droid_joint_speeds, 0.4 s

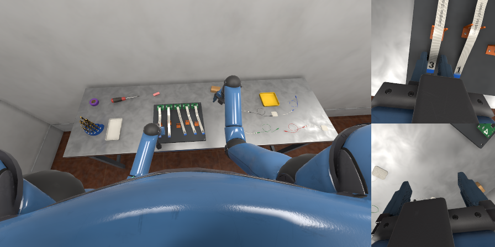R joints 5 19 87 0 -101 -137, 570 -260 127, 10 -1 -100, 75 66 7, 94. L joints -14 -9 103 -5 -73 14, 449 145 35, 36 0 -93, 0 -100 0, 25. Torso joints 759. Camera 92 -4 864, 44 -3 -90, -6 -100 0

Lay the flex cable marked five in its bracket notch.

[-0.08, -0.12, 0.16, 0.02, 0.01, 0.46, 0.43, 0.00, -0.02, 0.13, 0.00, -0.11, -0.01, 0.74, 0.000]
